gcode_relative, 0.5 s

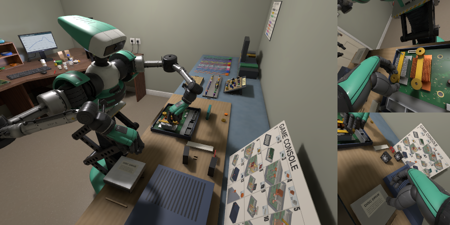R 398 -323 163, 0 0 -100, 91 42 0, 32, tips 15 23 125, 23 71 126, 6 70 126, -10 40 66, -22 39 60. L 469 27 77, 0 2 -100, 77 63 1, 24, tips 13 -27 124, 24 -66 125, 6 -67 126, -10 -43 56, -22 -42 51. Base. Camera 697 -703 644, -29 78 -55, 94 34 -1

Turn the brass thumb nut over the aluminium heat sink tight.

T1 G91 G1 X0.0 Y0.0 Z0.0 A0.0 B0.0 C0.0 S31.7
T2 G91 G1 X-0.5 Y0.4 Z0.1 A-0.2 B-0.7 C55.1 S31.8
T2 M100 (thumb) 1.7 1.7 0.0
T2 M100 (index) 0.0 -1.3 0.0
T2 M100 (middle) 0.0 -1.3 -0.7
T2 M100 (ring) 0.2 1.6 7.1
T2 M100 (little) -0.1 1.8 7.6
